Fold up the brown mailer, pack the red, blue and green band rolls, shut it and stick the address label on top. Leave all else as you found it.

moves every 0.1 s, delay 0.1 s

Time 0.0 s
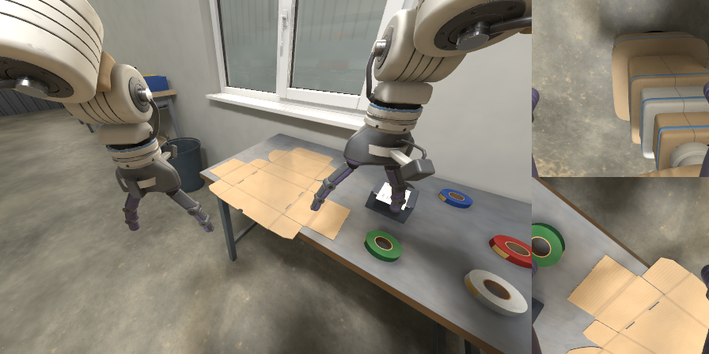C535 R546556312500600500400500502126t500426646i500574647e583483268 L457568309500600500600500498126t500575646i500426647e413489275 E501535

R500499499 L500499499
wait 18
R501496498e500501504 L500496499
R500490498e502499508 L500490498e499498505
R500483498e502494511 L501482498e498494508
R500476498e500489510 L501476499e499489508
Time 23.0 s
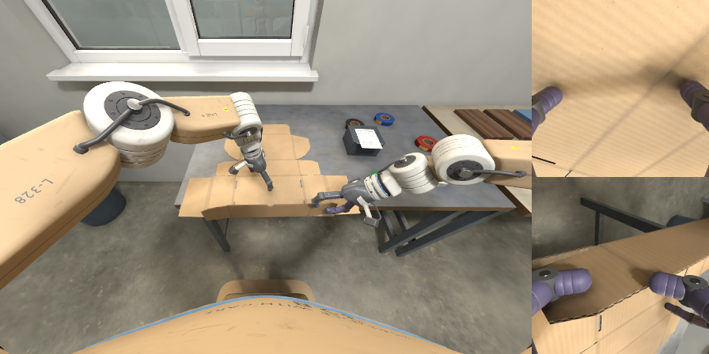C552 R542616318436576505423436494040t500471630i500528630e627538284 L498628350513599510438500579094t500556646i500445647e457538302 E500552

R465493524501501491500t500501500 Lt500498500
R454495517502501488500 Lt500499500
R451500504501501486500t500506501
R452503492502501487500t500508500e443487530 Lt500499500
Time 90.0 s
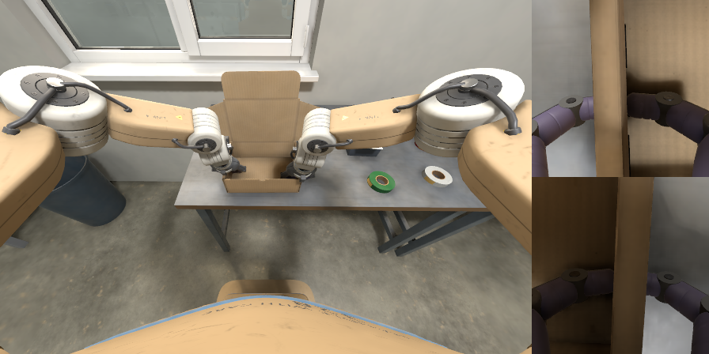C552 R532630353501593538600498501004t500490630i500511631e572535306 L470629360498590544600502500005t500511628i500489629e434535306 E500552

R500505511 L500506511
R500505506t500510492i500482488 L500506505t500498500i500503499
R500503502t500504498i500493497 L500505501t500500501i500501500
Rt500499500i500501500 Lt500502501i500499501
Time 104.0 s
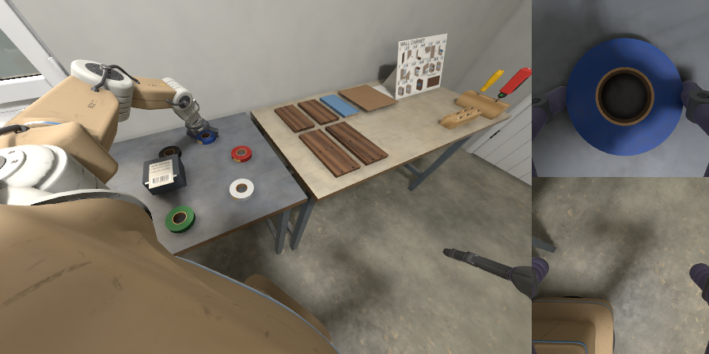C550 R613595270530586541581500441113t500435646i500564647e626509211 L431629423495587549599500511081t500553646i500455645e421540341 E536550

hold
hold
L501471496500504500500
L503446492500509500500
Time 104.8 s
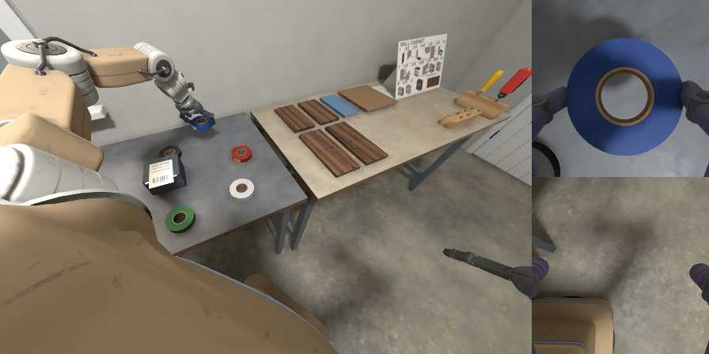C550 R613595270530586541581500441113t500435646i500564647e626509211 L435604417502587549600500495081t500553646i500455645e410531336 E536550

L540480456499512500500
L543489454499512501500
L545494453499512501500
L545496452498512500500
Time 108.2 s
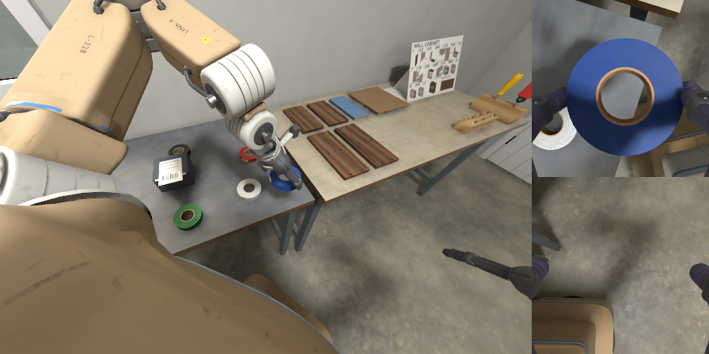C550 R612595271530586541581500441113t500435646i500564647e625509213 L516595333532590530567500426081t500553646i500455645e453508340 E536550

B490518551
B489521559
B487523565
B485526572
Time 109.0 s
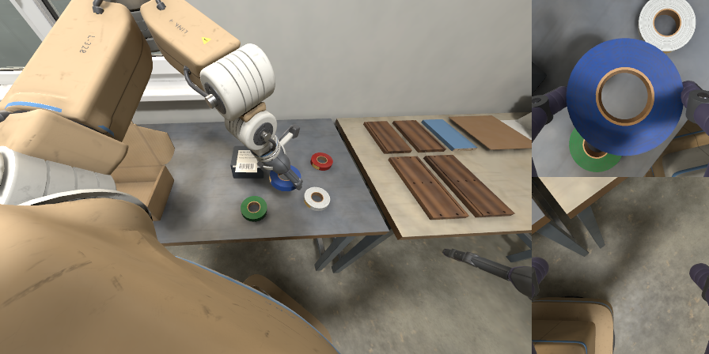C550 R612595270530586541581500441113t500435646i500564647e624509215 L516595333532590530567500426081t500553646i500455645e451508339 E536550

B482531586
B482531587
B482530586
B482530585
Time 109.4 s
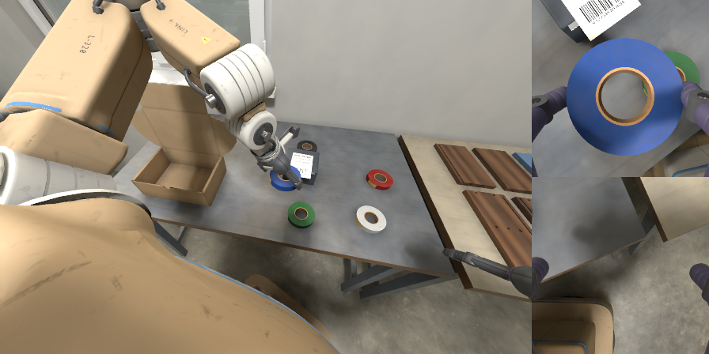C550 R612595270530586540581500441113t500435646i500564647e624509215 L517595333533590530567500426081t500553646i500455645e451508339 E536550

B482530584
Lt500485500i500522498 B483529580
B484527577
B485526574
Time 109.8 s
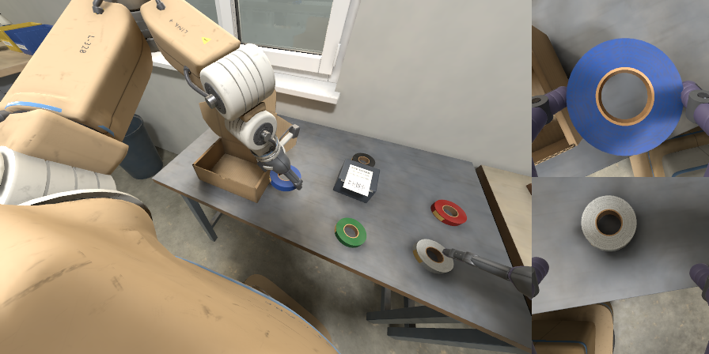C550 R612595270530586540581500441113t500435646i500564647e624509215 L517595333533590530567500426081t500553646i500455645e451508339 E536550

B487524568
B488522562
B489520557
B490518548
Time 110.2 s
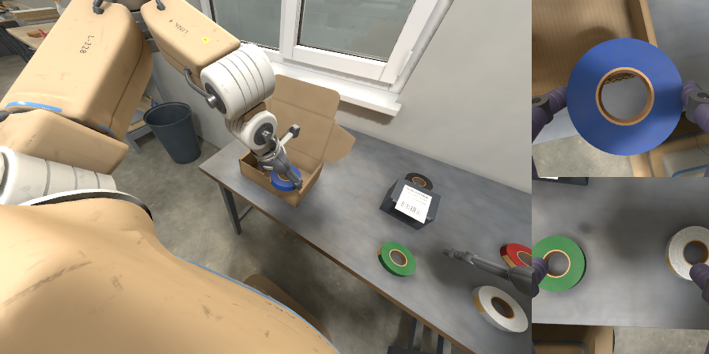C550 R612595270530586540581500441113t500435646i500564647e625509214 L517595333532590530567500426081t500553646i500455645e453508339 E536550

B492515540
B493512534
B495509525
B497506516
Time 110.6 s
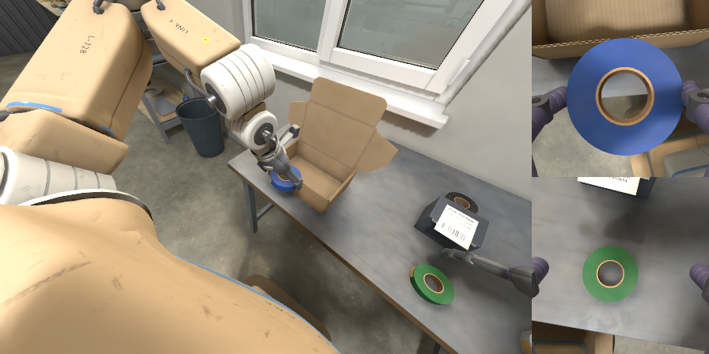C550 R613595270530586540581499441113t500435646i500564647e626509211 L517595333533590530567500426081t500553646i500455645e457508340 E536550

B499503508
hold
hold
hold
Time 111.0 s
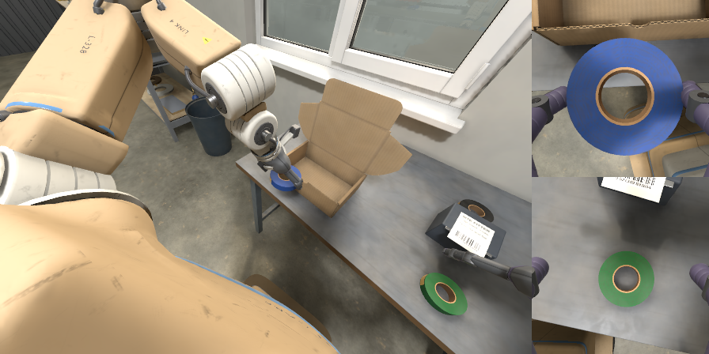C550 R612595271530586541581500441113t500435646i500564647e626509211 L517595333532590530567500426081t500553646i500455645e456508340 E536550

hold
hold
E495500
E477500
E447500
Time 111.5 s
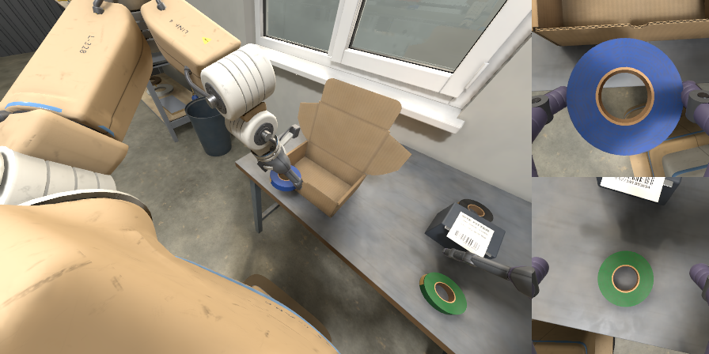C550 R612595272530586541581500442113t500435646i500564647e626509212 L516595333532590530568500427081t500553646i500455645e455508340 E536550

E412500
E381500
E360500
E351500
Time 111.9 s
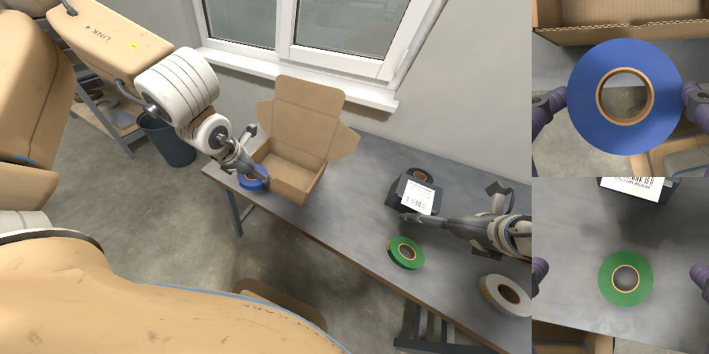C550 R591595307513586549597500474113t500435646i500564647e625509256 L479595331519590540589500455081t500553646i500455645e421508316 E515550

E356500
E375500
E405500
E442500
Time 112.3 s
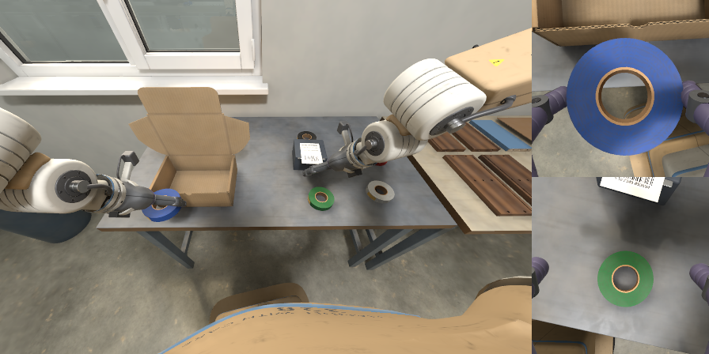C550 R536595343484586548595500532113t500435646i500564647e592509319 L429595301494590544599500512081t500553646i500455645e389508256 E482550

hold
hold
hold
hold
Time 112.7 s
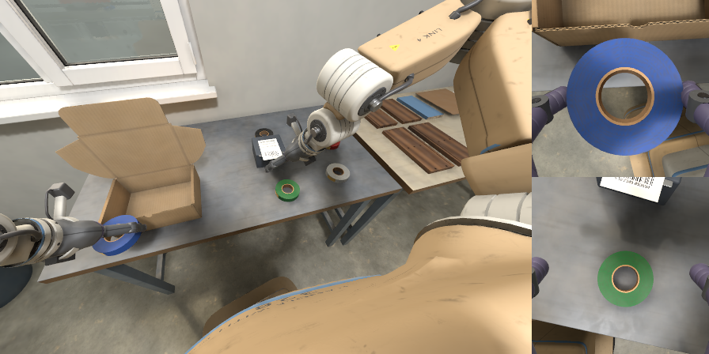C550 R520595346478586545589500545113t500435646i500564647e579509331 L420595290488590542597500526081t500553646i500455645e386508239 E473550

hold
hold
R517499517500504500500
R534499535500508500500
R545500544500511500500
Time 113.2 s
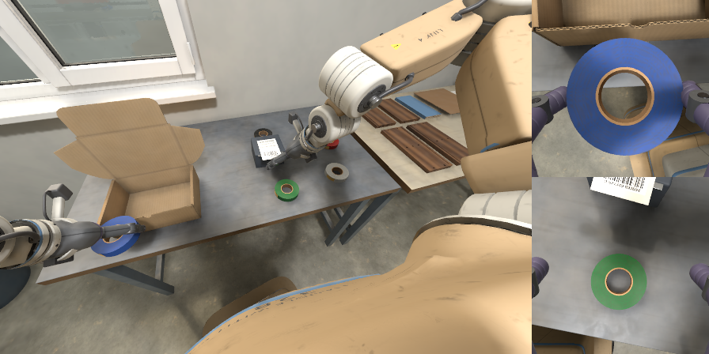C550 R526595353480586546592500540113t500435646i500564647e587512330 L420595289488590542596500526081t500553646i500455645e387508239 E473550

R544500543500511500500
R544500544500511500500e533514489
R542499544501511500500e525510490
R542498544501511500500
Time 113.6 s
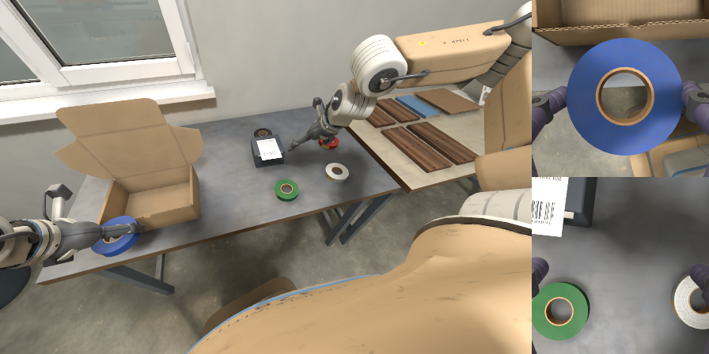C550 R541596369486587547596501528113t500435646i500564647e599517326 L420595289488590542596500526081t500553646i500455645e386508239 E473550

R543499544501511500500
R542499543501511499500
R542499543501511499500
R541500544501511500500
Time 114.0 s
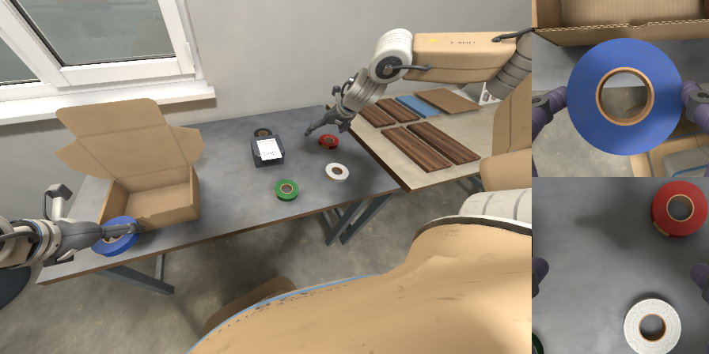C550 R559596388494587549599500513113t500435646i500564647e606521324 L420595289488590542596500526081t500553646i500455645e386508239 E473550

R540504544501511500500
R531516539501510500500
R520525532501509499500
R509519518501506499500
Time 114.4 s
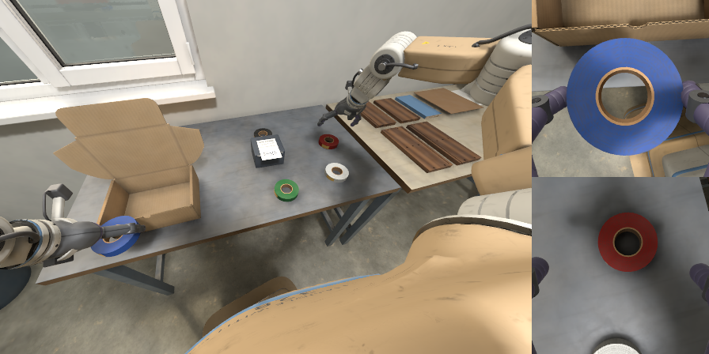C550 R575601406501587549600501498113t500435646i500564647e603524326 L420595289488590542596500526081t500553646i500455645e386508239 E473550

R502507507
hold
R498498498
hold
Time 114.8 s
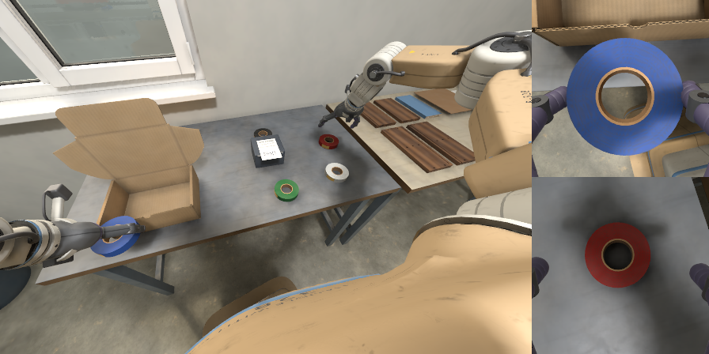C550 R576605409503587550600500494113t500435646i500564647e599527329 L420595289488590542596500526081t500553646i500455645e386508238 E473550

hold
R498498499
R497497498
hold
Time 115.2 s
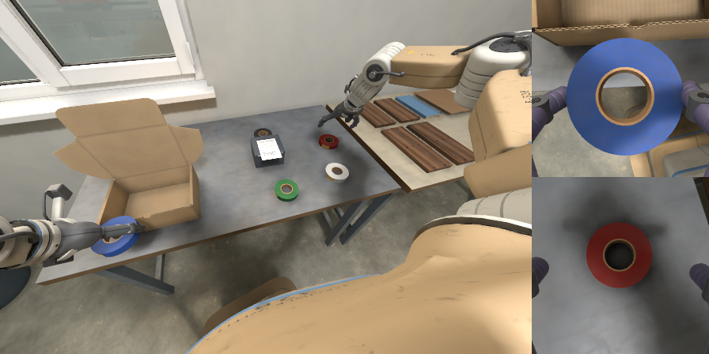C550 R576605409503587550600500494113t500435646i500564647e599527329 L420595289488590542596500526081t500553646i500455645e386508238 E473550

hold
hold
R501520506
R502541513
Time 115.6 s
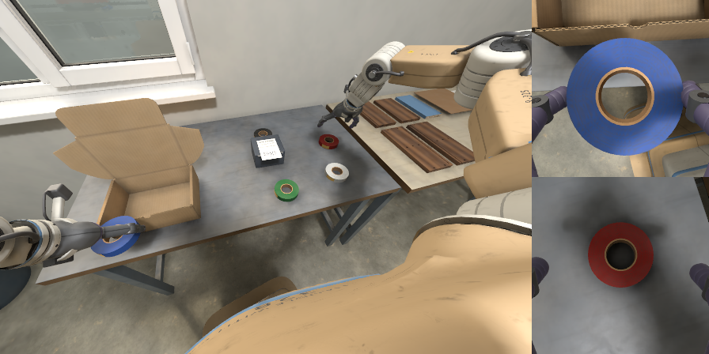C550 R576607410503587550600500494113t500435646i500564647e598528330 L420595289488590542596500526081t500553646i500455645e386508239 E473550

R503554513
R502550508501500500500t500507500i500495500
R501535502t500513500i500489500
R500518499i500489500
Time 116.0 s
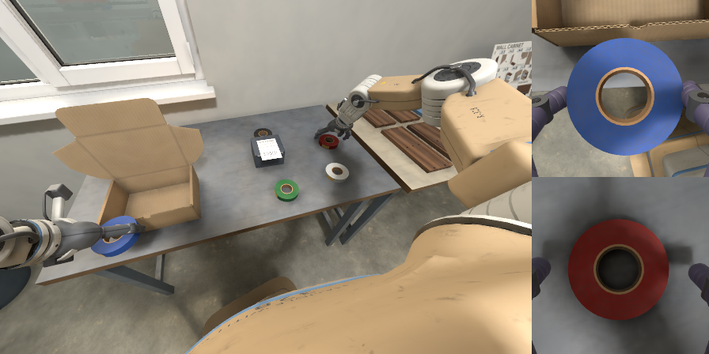C550 R577627414503587549600500494101t500441646i500559647e590539333 L420595289488590542596500526081t500553646i500455645e386507238 E473550

Rt500507500i500489500
Rt500504500i500489500
R499498499t500504500i500489497
Rt500495500i500501500
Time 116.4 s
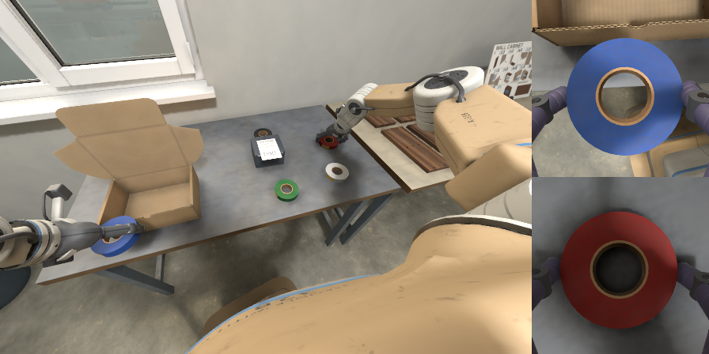C550 R577629414503587550600500494084t500448646i500549647e590541333 L420595289488590542596500526081t500553646i500455645e386507238 E473550

Rt500500501i500495500
Rt500507501i500487501
Rt500517500i500476498
hold
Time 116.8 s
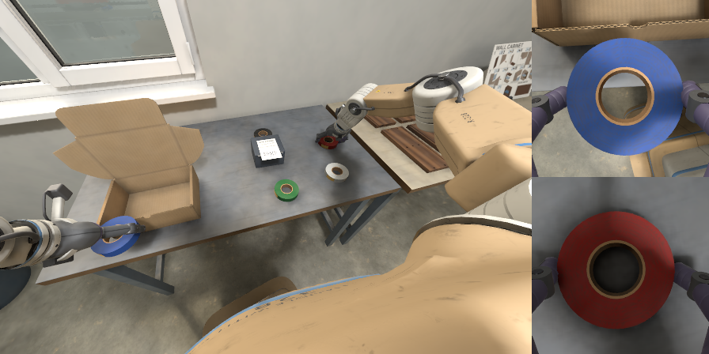C550 R576629414503587550600500494081t500448647i500545647e590541333 L420595289488590542596500526081t500553646i500455645e386508238 E473550

Rt500517499i500477497
hold
Rt500516499
hold
hold
hold
R501497498
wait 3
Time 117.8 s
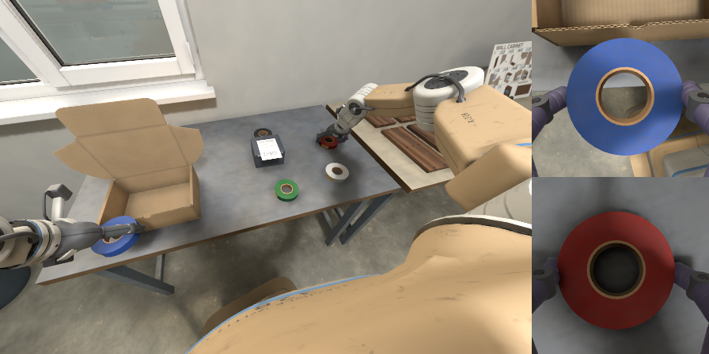C550 R577629414503587550600500494081t500448646i500545647e590541333 L420595289488590542596500526081t500553646i500455645e386508238 E473550

R499473496500497500500 L484499495502494500500
R498449492500494500500 L469499492504489501500
R495437488500492500500 L461498490505486501500
R491440483500491500500 L464498491504487501500
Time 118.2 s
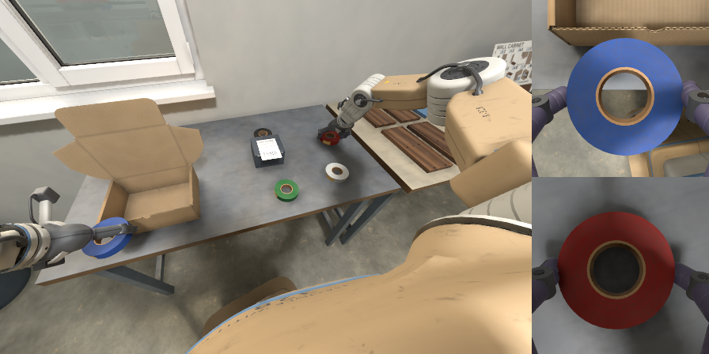C550 R576617413500586550600500499081t500448646i500545647e597531330 L412595287483588544593500536081t500553646i500455645e381509232 E473550

R483450475500492500500 L477499494503491501500
R474461465499492500500 L491499497
R467476458499492500500
R463486455499491500500
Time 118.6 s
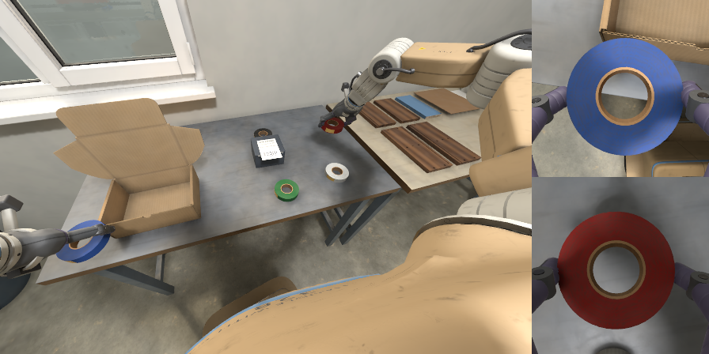C550 R568599402494586550599500511081t500448646i500545647e605524325 L404595286478587545589499545081t500553646i500455645e379511229 E473550

R461493453499491500500
R459495452499491500500
R460496452499492500500e491492504
R460496451499492500500e486488506
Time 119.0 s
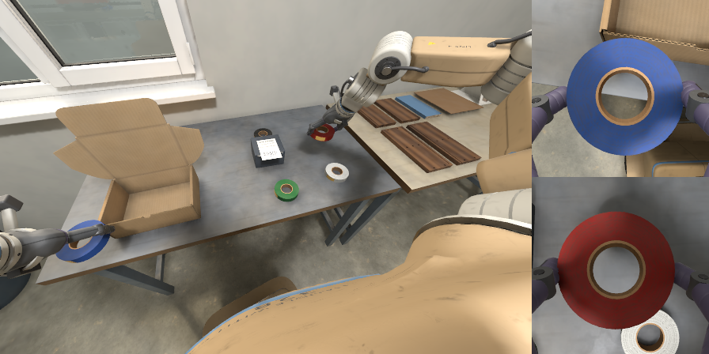C550 R552596384489586549597500523081t500448646i500545647e605522324 L404595286478587545589500545081t500553646i500455645e379511229 E473550

R460495451500491500500e481487508
R460496452500491500500e476487510
R460496452499492500500e469486512
R461496452499492500500e463485512
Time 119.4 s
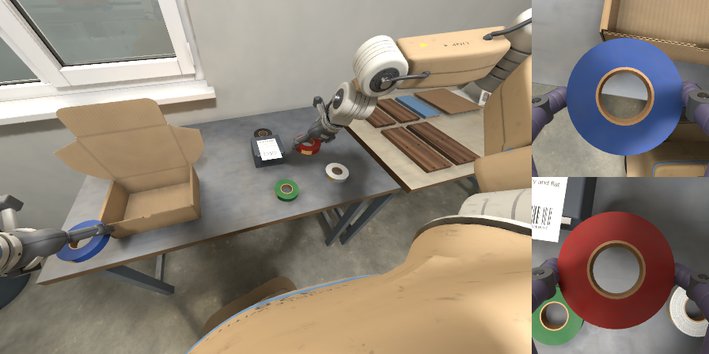C550 R536595364483586548594500534081t500448646i500545647e596517328 L404595286478587545589500545081t500553646i500455645e380511230 E473550

R461495452499491500500e457482510
R463496456499492500500e454483508
R477497471499495500500e469489504
R491498488e488496501
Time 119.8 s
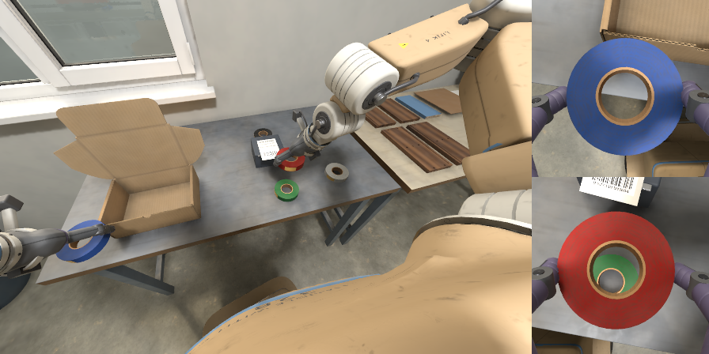C550 R521594346478586545590500544081t500448646i500545647e579510331 L404595286478587545589499545081t500553646i500455645e380511230 E473550

hold
hold
R501499499
hold
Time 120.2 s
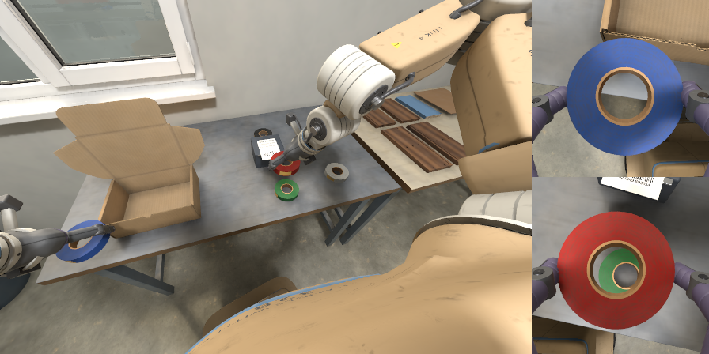C550 R520594345478587544589500545081t500448646i500545647e579509331 L404595286478587545589499545081t500553646i500455645e380511229 E473550

B500503499
B499512495
B498525489
L498499497500500500500 B498538483
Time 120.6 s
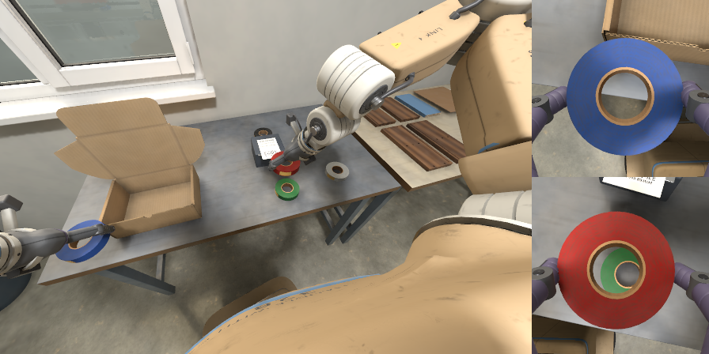C550 R519594345477587544589500545081t500448646i500545647e579510331 L403594286477587545589500545081t500553646i500455645e380511229 E473550

B498549478
B497557475
B497563472
B497566470
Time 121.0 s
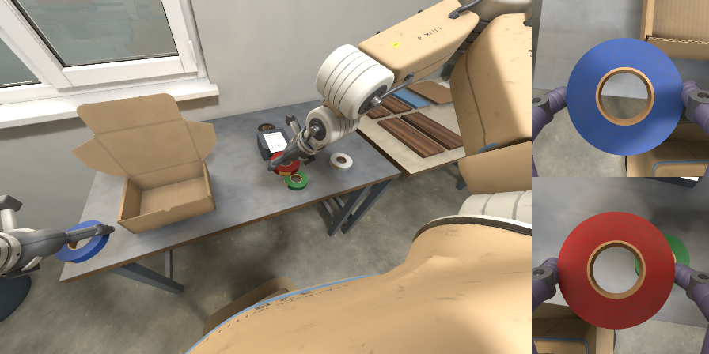C550 R519594345478587544589500545081t500448646i500545647e580509333 L404595286478587545589500545081t500553646i500455645e382511230 E473550

B497565471
B497561473
B497556475
B498546480
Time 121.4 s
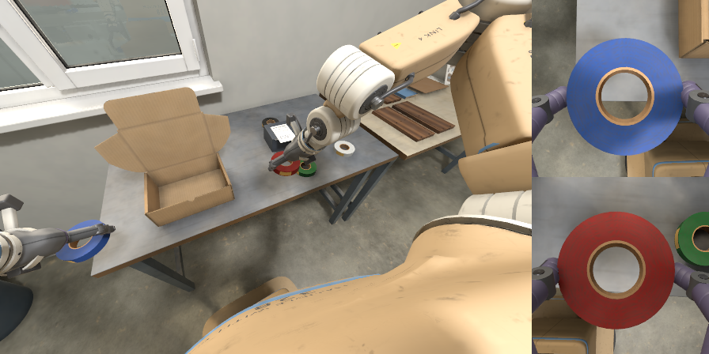C550 R520594345478587544589500545081t500448646i500545647e581510334 L404595286478587545589500545081t500553646i500455645e383510230 E473550

B498535485
B499521491
R504499500500500501500
hold
